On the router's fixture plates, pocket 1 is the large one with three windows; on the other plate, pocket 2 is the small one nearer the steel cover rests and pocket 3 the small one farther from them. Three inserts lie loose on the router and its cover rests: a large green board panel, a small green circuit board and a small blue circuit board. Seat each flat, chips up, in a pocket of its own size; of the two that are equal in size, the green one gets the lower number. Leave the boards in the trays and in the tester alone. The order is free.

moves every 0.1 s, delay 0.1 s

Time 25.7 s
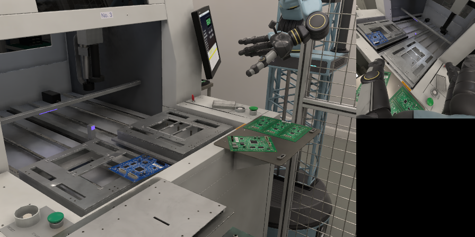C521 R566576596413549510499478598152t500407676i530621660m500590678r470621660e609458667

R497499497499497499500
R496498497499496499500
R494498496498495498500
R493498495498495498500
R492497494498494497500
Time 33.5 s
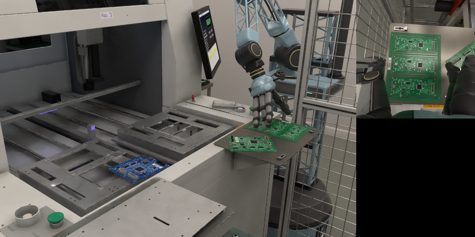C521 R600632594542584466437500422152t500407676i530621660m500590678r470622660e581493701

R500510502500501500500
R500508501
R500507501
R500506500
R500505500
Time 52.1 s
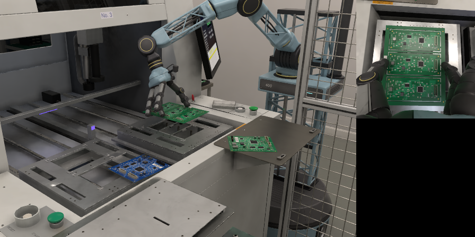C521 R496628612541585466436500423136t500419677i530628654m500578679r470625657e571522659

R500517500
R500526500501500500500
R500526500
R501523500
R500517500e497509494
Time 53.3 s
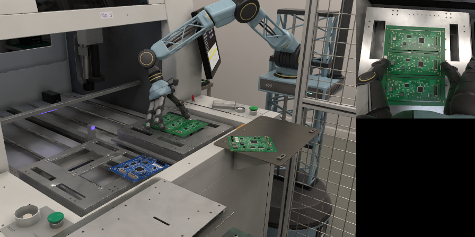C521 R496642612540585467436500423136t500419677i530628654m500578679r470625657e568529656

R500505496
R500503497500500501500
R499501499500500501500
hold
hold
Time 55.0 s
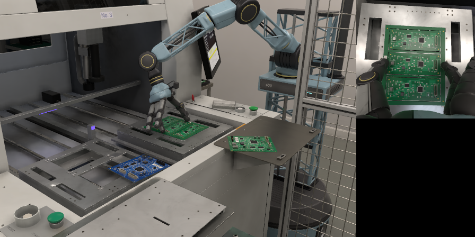C521 R496645611539586467436500423136t500419677i530628654m500578679r470625657e568530655

hold
hold
R500500500
R500498500
R500497500
R500497500
R500498500
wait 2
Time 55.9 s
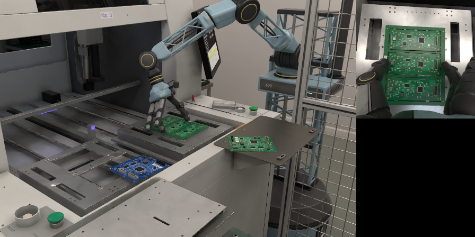C521 R496644611539586468436500423136t500419677i530628654m500578679r470625657e569529655

hold
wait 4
R500500499500500501500
hold
R500501500
R499503501
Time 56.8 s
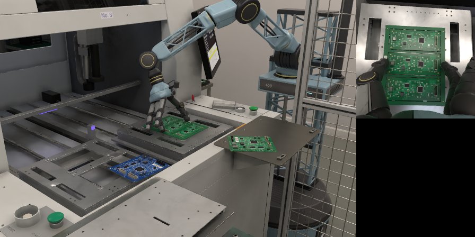C521 R496644610538586468436499423136t500419677i530628654m500578679r470625657e569529655

R499503501
R500502500
hold
hold
hold
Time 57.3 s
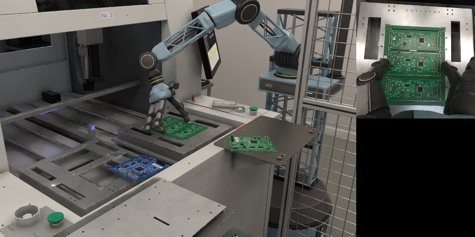C521 R496645610539586468436500423136t500419677i530628654m500578679r470625657e568530654

hold
Rt500508502m500486503
Rt500499500i500501500m500500499
R500500500i500501500m500501500
Rt500499500
Rt500499500m500502500
Rt500498500i500501499m500502500
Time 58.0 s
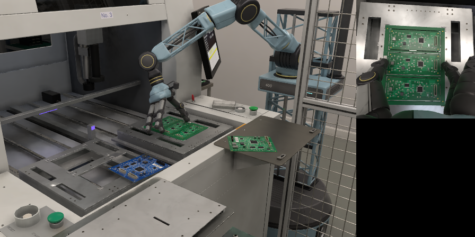C521 R496645610539586468436500423138t500418677i530624657m500579679r470625657e568530654

Rt500494499m500505500
Rt500489499i500504497m500509500
Rt500489498i500502498
Rt500492498m500505500
Rm500502499
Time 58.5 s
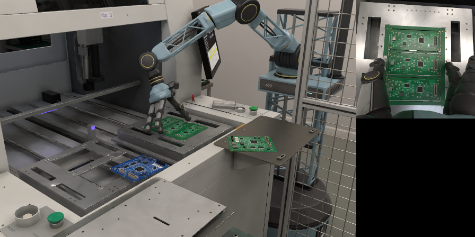C521 R496645610538586468436500423152t500406676i530625656m500589679r470625657e568530655

Rt500501500
Rt500503501i500499501
hold
hold
R500499500
R500498500
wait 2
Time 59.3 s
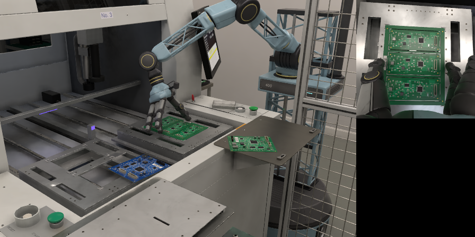C521 R496645610538586468436499423152t500407676i530624657m500591678r470625657e569529655

hold
R500496500t500502500m500498500
R500491500t500505500m500494500
R500488497500503500500t500508500m500491500
R499488494500506499500t500510500m500490500
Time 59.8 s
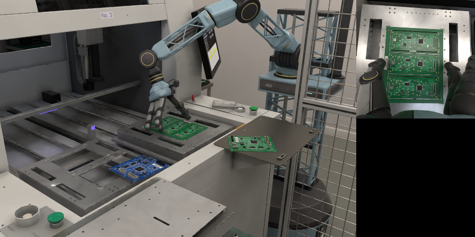C521 R496642610538586467436499423152t500411676i530624657m500586678r470625657e569528655

R496488486500510499500t500511500m500490500
R493489480500513500500t500509500m500490500
R492490472499516500500t500507500m500491500e508498492
R492492468499518499500t500506499m500496500
R491495465499519499500t500506499m500497500
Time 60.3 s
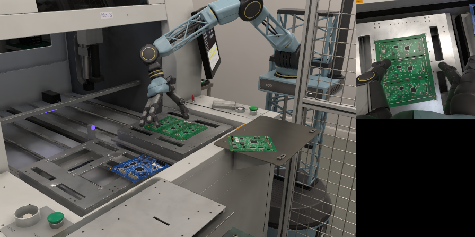C521 R493637600531586460421500439123t500424677i530624657m500571678r470625657e572526654

R490496465499519500500t500499501i500499501m500493501r500499501
R489496465498519501500t500497500i500500499m500499500r500501500
R490497464498519501500t500500499m500500499
R490498465498519500500t500503499i500501499m500501499e511504486
R490498464499519500500t500508501i500498502m500488501r500497502
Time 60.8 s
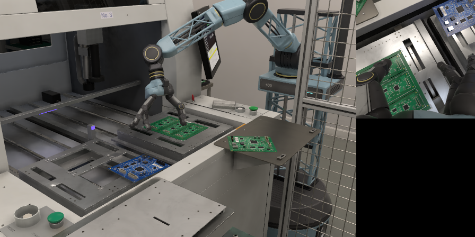C521 R487635582517585450405500468119t500426676i530624657m500568678r470625657e575528649

R490498464499520501500t500503500i500501500m500501500r500500499
R490498464498520501500m500503500r500502498
R490497464498520501500i500501499
R490498464499519501500
R490498463499519501500e515512480
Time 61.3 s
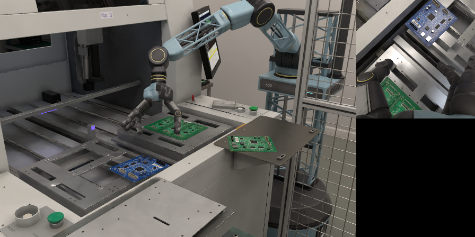C521 R481633564499584446400500502115t500430676i530624657m500568678r470622660e581531641

R490499463499520501500e516515479
R490498463498520501500e516517479
R490499464498519502500
R490499464499519502500
R490501465499518501500r500503497
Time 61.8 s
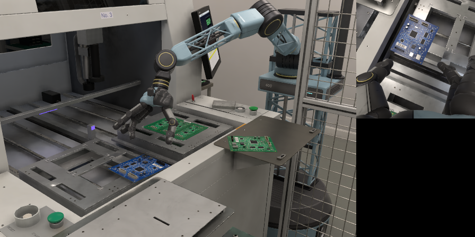C521 R475633545481583448407500535115t500430676i530625657m500568678r470623659e587540631

R491502468499517501500
R491503472499515502500
R494503474499513502500
R494505478499512502500
R494507483499510501500
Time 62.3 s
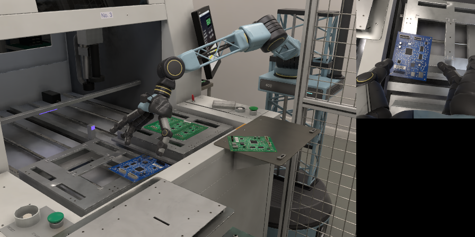C521 R471634530467583455420500559115t500430676i530625657m500568678r470622659e590553622

R496508487499508501500
R498508491500506501500
R500507495500505501500
R500505498
hold
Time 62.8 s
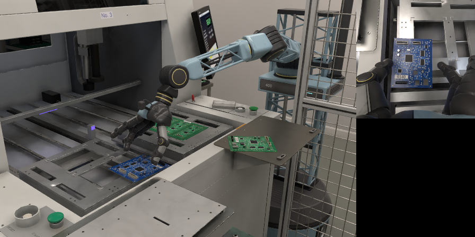C521 R469638525460582459428499569115t500430676i530625657m500568678r470622659e591563618

hold
hold
hold
R500503499499500500500
R500507497498499501500
R500509496
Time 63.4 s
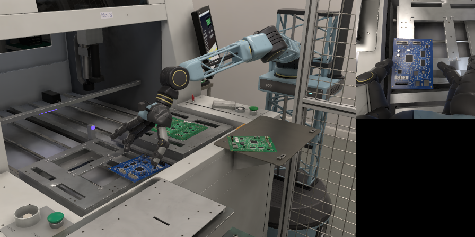C521 R469639525460582459428500569115t500430676i530625657m500568678r470622659e591563618

R499509497499499501500
R500508498499500501500
R500507499499500501500
R501506498499499501500
R500505500499499501500
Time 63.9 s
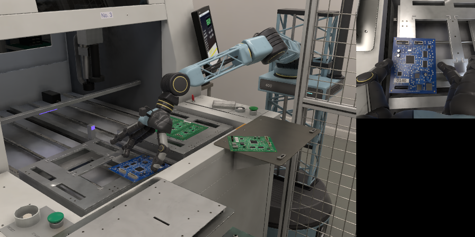C521 R469643523459580457427500568115t500430676i530625657m500568678r470622659e591565618

R499504501
R500502500e503503498
hold
hold
hold
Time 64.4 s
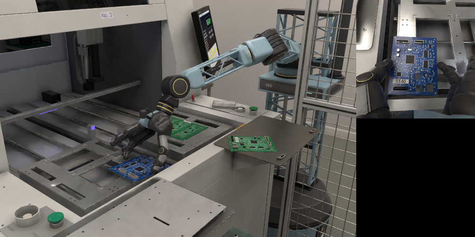C521 R469644523459580456426500568115t500430676i530625657m500568678r470622659e592566617

Rt500502500m500498500r500502498
R500501500t500505500m500495500
Rt500508500m500492500
Rt500511500m500490500r500503497
Rm500489500
Rt500503500m500490500
Rt500501500i500498502m500490500r500502498
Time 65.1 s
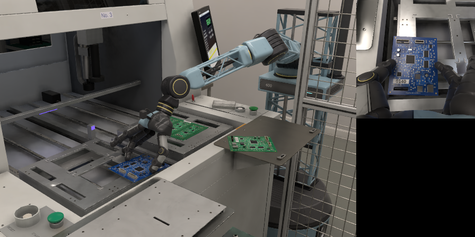C521 R469645523459580456426500568099t500438676i530625657m500560678r470621660e592566617

Rt500509501i500493506m500479499r500499501
Rt500516500i500493506m500472497r500495504
Ri500492506r500493505
Ri500492506m500473497r500492506
Ri500492506r500492506
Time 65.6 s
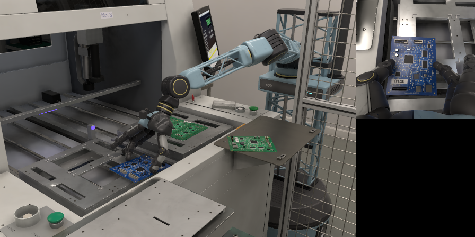C521 R469645523459580456426499568098t500435676i530618663m500556678r470616664e592566617

Ri500492505r500492505
Ri500508494r500507494
Ri500510493r500509493
hold
Ri500508494r500507494
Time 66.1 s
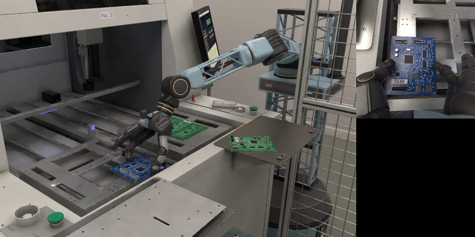C521 R469645523459580456426499568098t500435676i530617663m500556678r470617663e592566617

Ri500503497r500505495
Ri500503497r500503497
Ri500504497
hold
hold
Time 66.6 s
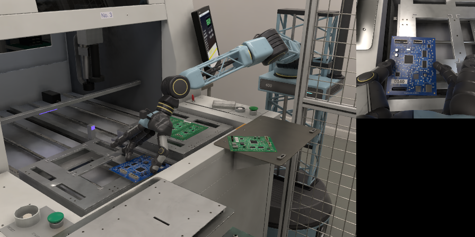C521 R469645523459580456426500568098t500435676i530622660m500556678r470621660e592566617

hold
R500497500
R500494500
R500491500
R500490501
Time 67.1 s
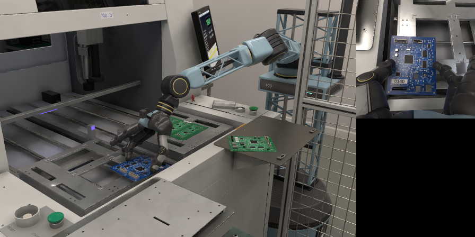C521 R469644523459580456426500568098t500435676i530626656m500556678r470621660e592565617

R500488501
R500487500
R500491500
R500496500
hold
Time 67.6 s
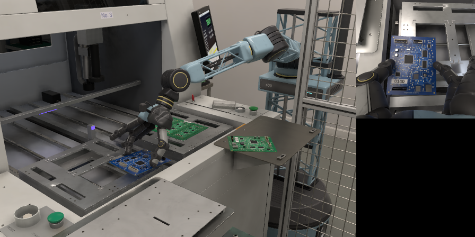C521 R469639523459580456426499568098t500435676i530626656m500556678r470621660e592563618

hold
hold
R500498509500501500500
R499497518
R498496529500502499500
R497498537501503499500
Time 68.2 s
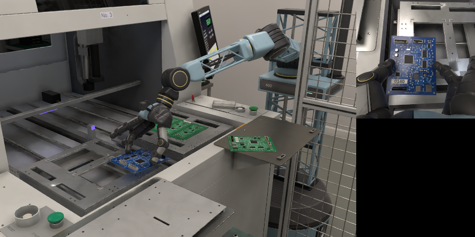C521 R469638526458580456427499568098t500435676i530626656m500556678r470621660e593560618

R497499544502503499500
R497499548502503498500e508475507
R496500547502504498500e505478507
R496502544502504498500e503481508
R497504538502503499500e501484508
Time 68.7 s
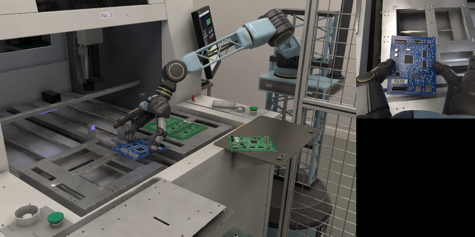C521 R467638548458581459431500572098t500435676i530626656m500556678r470621660e597546622

R496505533502502499500e499489506
R497508526502502499500
R498509521501502499500
R500511513
R500510508501501499500
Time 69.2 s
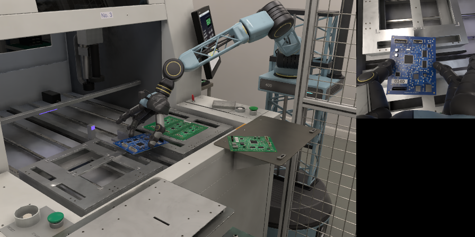C521 R466641564457582463434500575098t500435676i530626656m500556678r470621660e597540625

R500506503
hold
hold
R500500500
hold
